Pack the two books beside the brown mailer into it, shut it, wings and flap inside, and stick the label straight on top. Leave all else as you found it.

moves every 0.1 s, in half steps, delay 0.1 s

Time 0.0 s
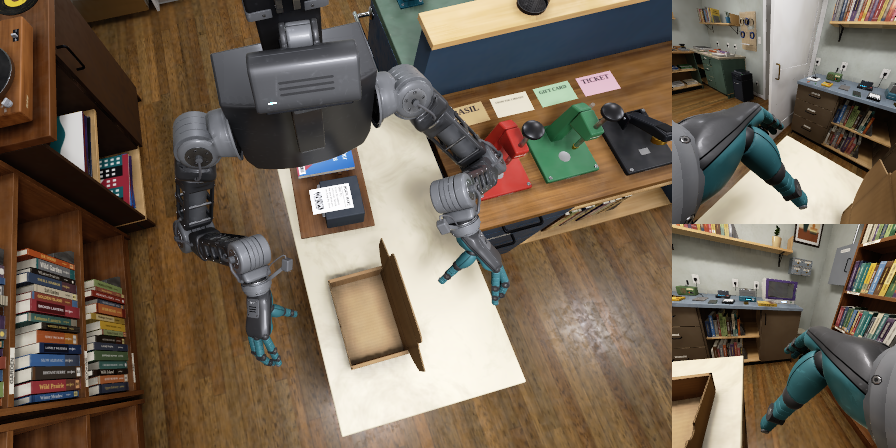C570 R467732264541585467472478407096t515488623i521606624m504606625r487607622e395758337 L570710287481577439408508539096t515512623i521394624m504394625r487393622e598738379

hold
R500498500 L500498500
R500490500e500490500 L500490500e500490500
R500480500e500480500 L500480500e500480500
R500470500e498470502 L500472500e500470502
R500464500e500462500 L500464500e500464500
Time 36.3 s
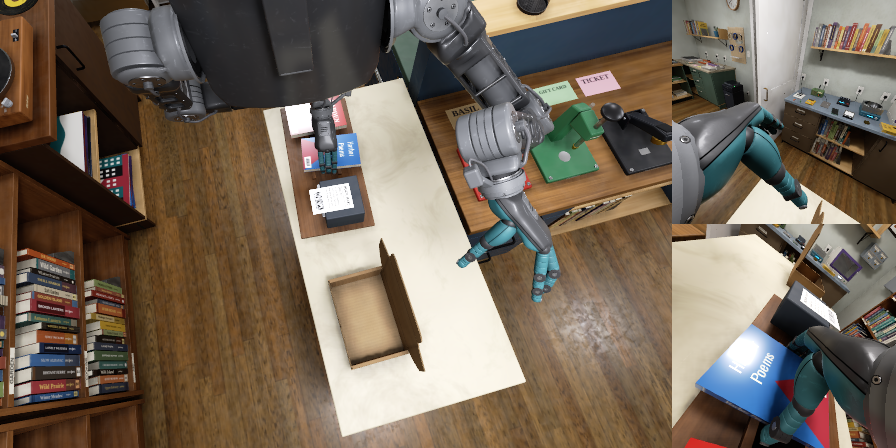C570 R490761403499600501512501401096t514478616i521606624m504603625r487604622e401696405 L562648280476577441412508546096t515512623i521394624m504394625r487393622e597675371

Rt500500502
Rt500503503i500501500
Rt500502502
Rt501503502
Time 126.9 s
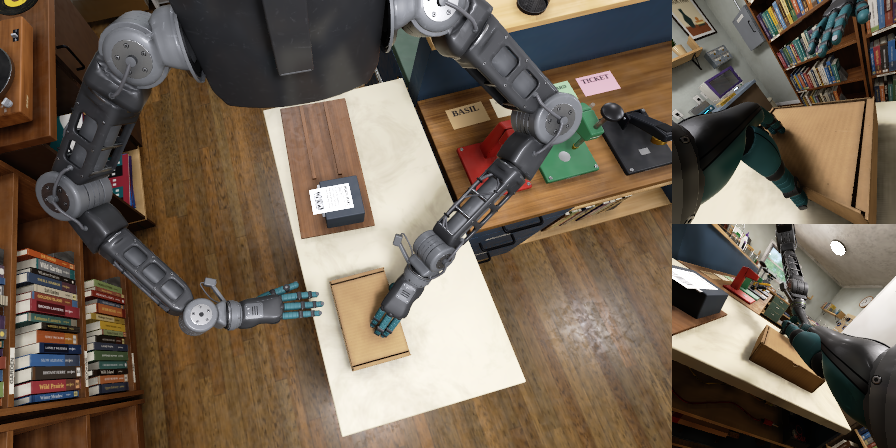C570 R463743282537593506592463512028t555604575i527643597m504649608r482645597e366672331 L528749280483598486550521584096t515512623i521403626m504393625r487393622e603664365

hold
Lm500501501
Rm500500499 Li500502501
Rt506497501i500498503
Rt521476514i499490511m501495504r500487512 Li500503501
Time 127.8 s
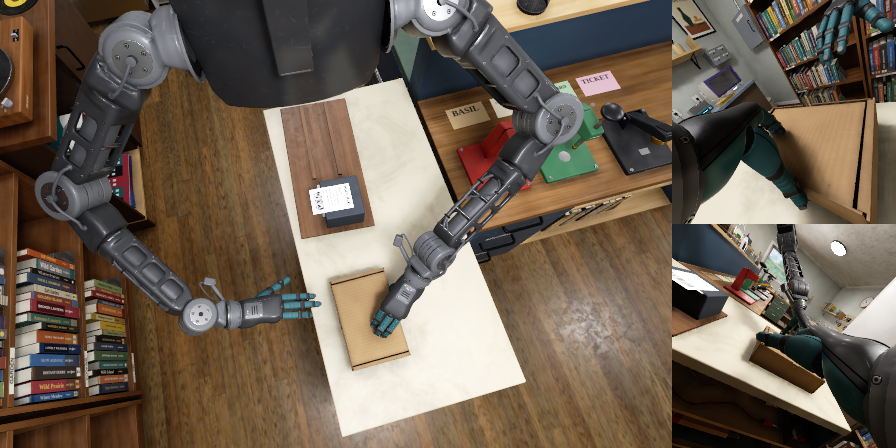C570 R463743282537593506592462512062t571543613i524616620m506623623r483567613e366672331 L528749280483598486550521584096t515512623i521404627m504394625r487393622e603664365

Rt461464504m500489501r504488465 Li499500500
Rt487484497m500496500r500498488
Rt493493498r500500497
hold
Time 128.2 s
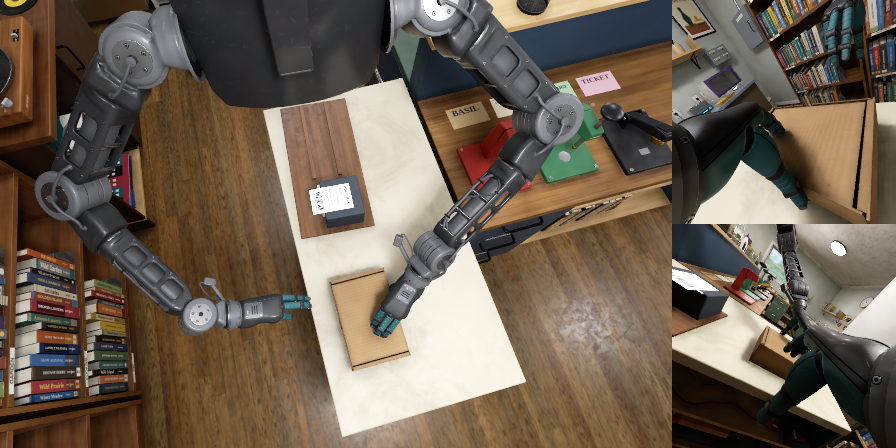C570 R463743282537593506592462512096t521491624i524606624m506607625r490540567e366672331 L528749280483598486550521584096t515512623i520403626m504393625r487393622e603664365

Li500499500
R499500512500500498500t498511501i500490501m500489500 L500500502m499501501
R501500536501500494500t499513501i500488501m500488500 L506482503m499501500
R504502566503498488500t499514501i500487500m500488500e475500530 L517464507502504500500e522458496
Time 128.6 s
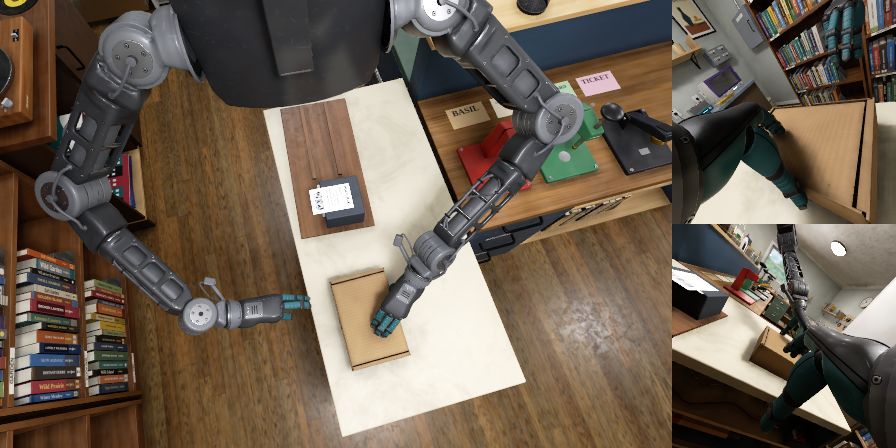C570 R463743283538592506592462512096t516489623i524604625m506605625r490541566e366672331 L529749280483598486550521584096t515512623i520402626m504393626r487393622e603664365

R508502592503498484500t500509501i500489500m500488500 L531456513498510500500i501495498e532436495
R507502598503498484500t500506501i500488500m500488500 L544466518498516500500i501493498m501499500e532428495
R506502588503500486500t500509499i500487500m500488500 L544484522498522500500i501493498
R505500574503500488500t500500498i500488500m500488500 L544494520496522500500
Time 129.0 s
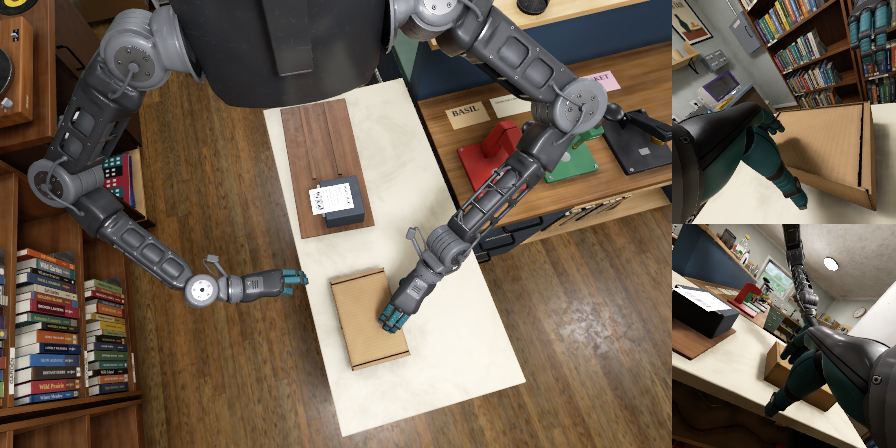C570 R464743300546588508587453512068t515505627i524587626m506588625r490541566e360672340 L535741283482598487556521580096t515512623i521398625m503394625r487393622e609653365

R506500570501498490500t500506499i500489500m500488500 L550496518496522498500
R507502580503498488500t500509500i500495500m500495500 L558496523496524498500e498408456
R508502588503498486500i500496500m500495500 L568494524494528499500e495420464
R507502600503498484500t500511500i500499500 L573498530496532500500e499446486
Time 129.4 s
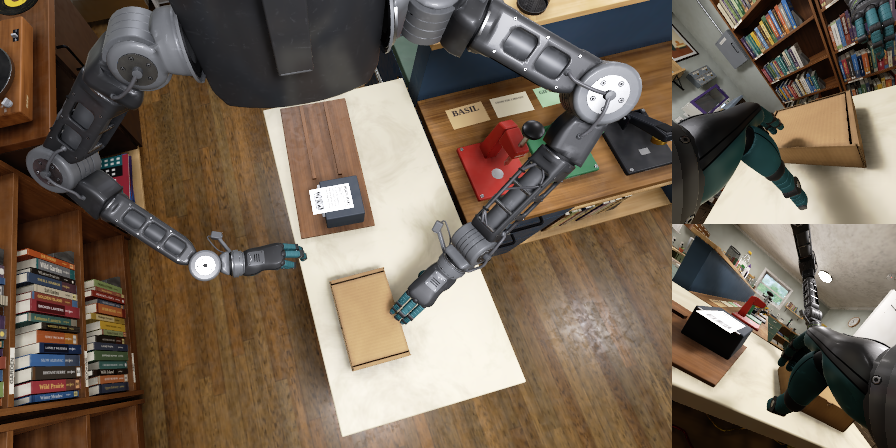C570 R466743316554584509583446512048t515511625i524573625m506574625r490541566e357673348 L545739286481597485568524569096t515512623i521395624m504394626r487393622e611635358

R508502608502498482500t500504499i500496499m500495499r500500499 L573498532496534500500e504468504
R508504610504498482500t500501500i500499500m500499500 L567498532496532498500e510488517
R508504608504500482500t500505499i500497500m500497499 L557498527498526498500e510498519
R506502592503500486500t501516497i499494499m500494498r500500498 L533500515500516498500
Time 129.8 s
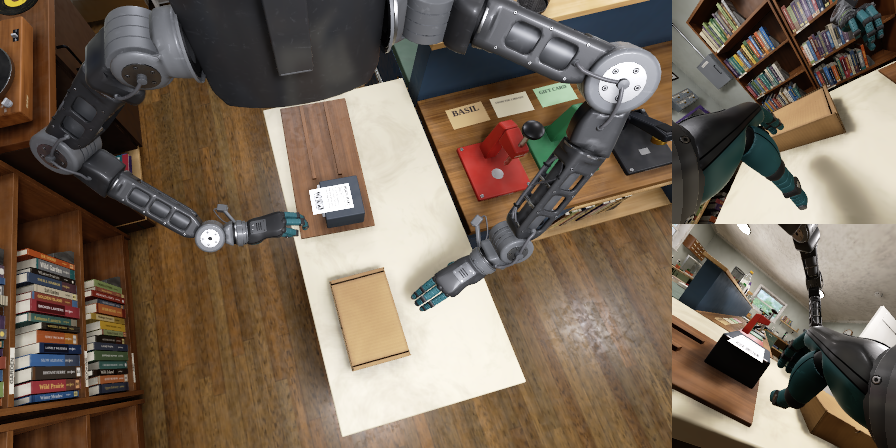C570 R468743339564576512575435512036t515519624i524570625m506571625r490541566e354674361 L560738293478596486582526550096t515512623i521395624m504394626r487393622e612628359

R504502572501498490500t500502500i500501500m500501500r500500501 L512500505
R504500542501498494500 L502500498500502500500
hold
hold
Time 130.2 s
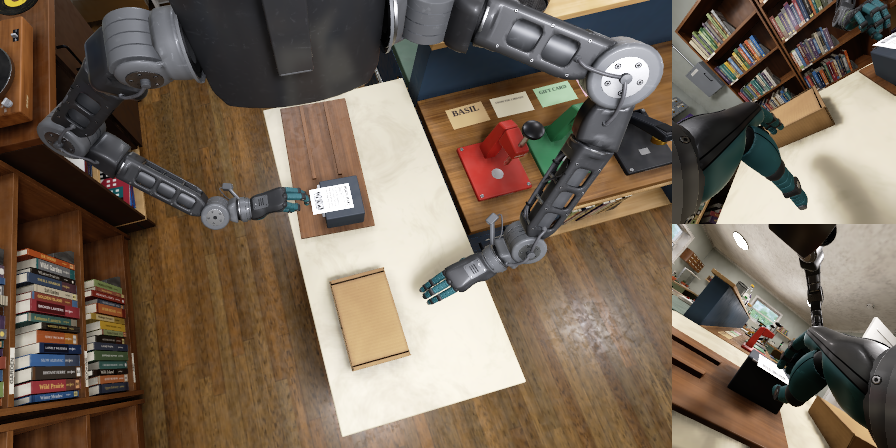C570 R470743355570570514570429511032t515523624i524570625m506571625r490541566e354675370 L565738295477597487586526544096t515512623i521395624m504394626r487393622e612627360

Rt500499500 L498500500
hold
Lt509495502i500496499m500499500
Lt540471500i501486494m500490498r500496499
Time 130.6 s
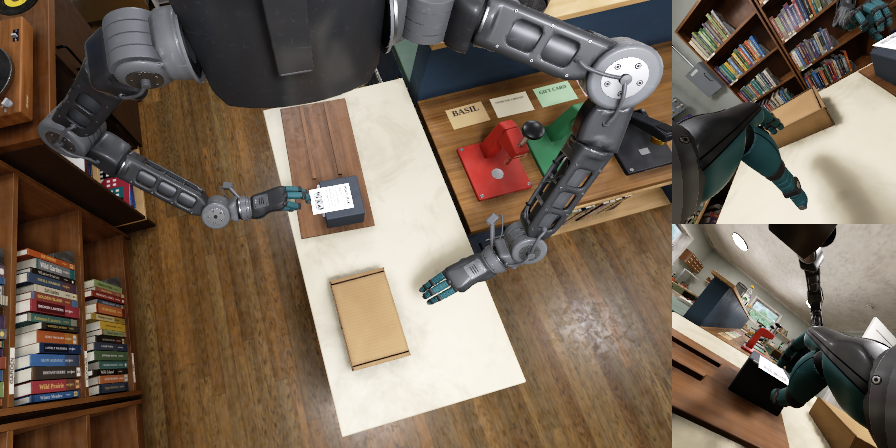C570 R470743355570570514570429511035t515522624i524571625m506572625r490541566e354675370 L564738295477597487586526544096t515512623i521395624m504394626r487393622e612627360

Lt559440485i503473484m500477495r498485494
Lt550415465i505467476m500466487r497476488
Lt508411452m500464479r496473484
Lt485438464
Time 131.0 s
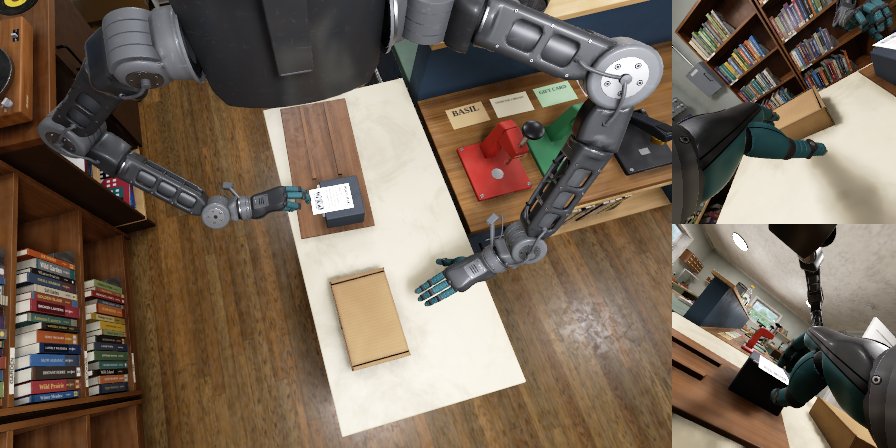C570 R470743355570570514570429511035t515522624i524571625m506572625r490541566e354676370 L564738295477597487586526544074t575460611i524371612m504371621r486379616e612627360

Lt479469482m500488488r498488490
Lt487489494i501497496r499492492
Lt493496499i500497496r499494493
R512504503 Lt496497499
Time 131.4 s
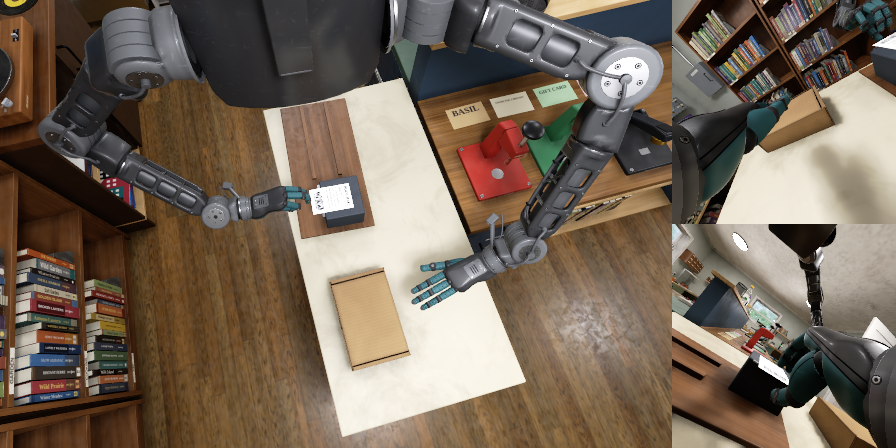C570 R470743355570570514570429511035t515522624i524571625m506572625r490541566e354676370 L564738295477597487586526544031t560399576i527358599m504347603r483359602e612627360

R527510506e518518494 Li500498497
R537512507e522524494
R535510505e522522496
R529506505e518518496
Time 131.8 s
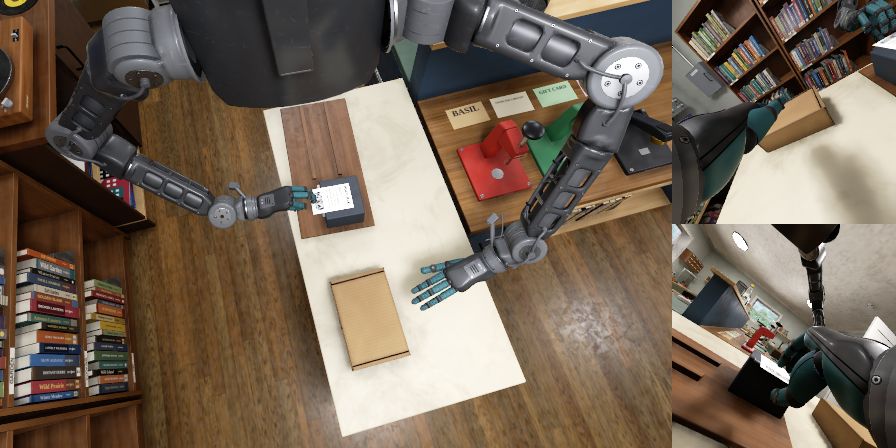C570 R475745355570570514570429511035t515522624i524571625m506572625r490541566e357679369 L565738295477597487586526544028t556396574i526359600m504347602r482355597e612627360

R524504504
R516502503
hold
hold
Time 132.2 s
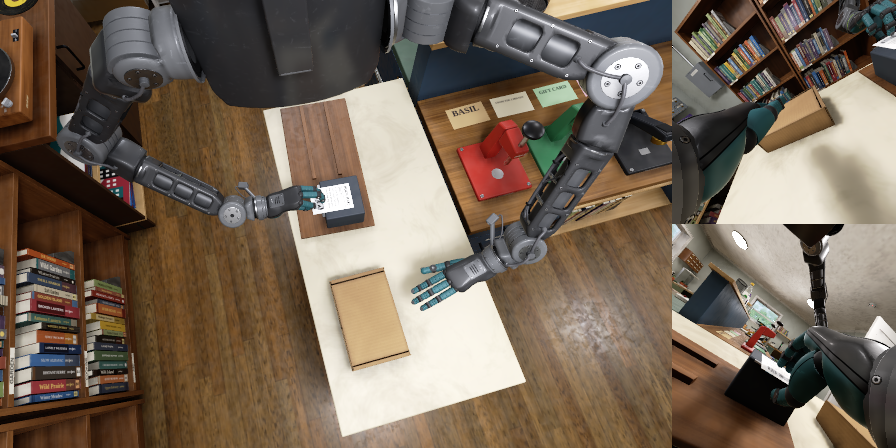C570 R480746356570570514570429511035t515522624i524571625m506572625r490541566e360682369 L565738295477597487586526544028t556396574i526359600m504347602r482355597e612627360

Rt500502500i500498500m500498500
Rt500505500i500496500m500496500
Ri500495500m500496500
Rt500505500i500495500m500496500
Rt500504500i500495500m500496500
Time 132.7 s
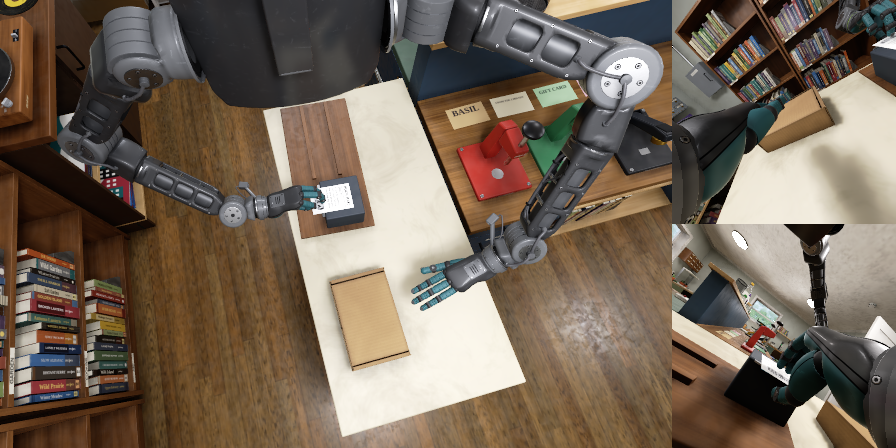C570 R480746356570570514570429511027t515526624i524567625m506568625r490541566e360682369 L564738295477597487586526544028t556396574i526359600m504347602r482355597e612627360

Rt500504500i500495500m500496500
Rt500504500i500495500m500496500
Rt500504500i500495500m500496500
Rt500504500i500495500m500496500
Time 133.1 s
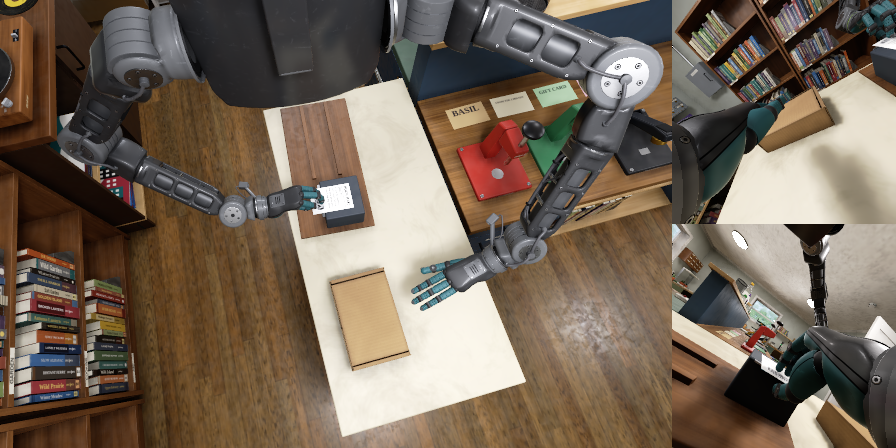C570 R480746356570570514570429511018t515530624i524562625m506564625r490541566e360682369 L564738295477597487586526544028t556396574i526359600m504347602r482355597e612627360

Rt500504500i500495500m500496500
Rt500504500i500495500m500496500
Rt500504500i499500500m500496500
Rt500505500m501500500
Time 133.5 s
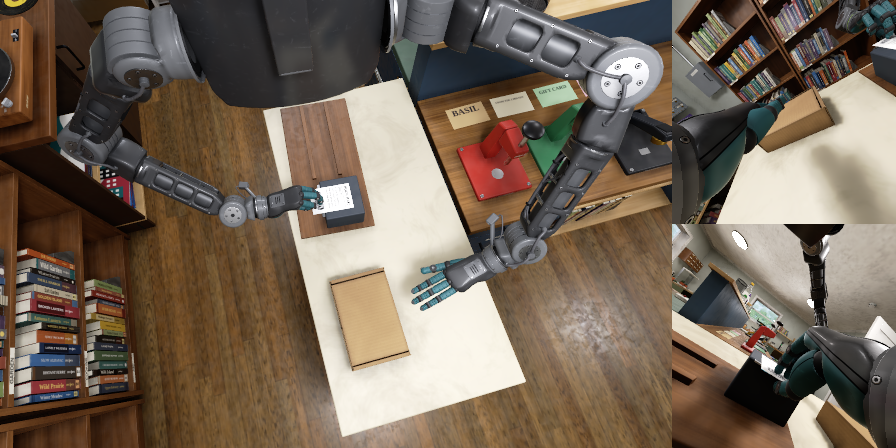C570 R480746356570570514570429511010t515534625i524558626m506559625r490541566e360682369 L564738295477597487586526544028t556396574i526359600m504347602r482355597e612627360

Rt500504499i499496499m500499499
Rt500508497i499493498m500496498r500500498
R502490502t500508497m499495498
R500476502r500500497
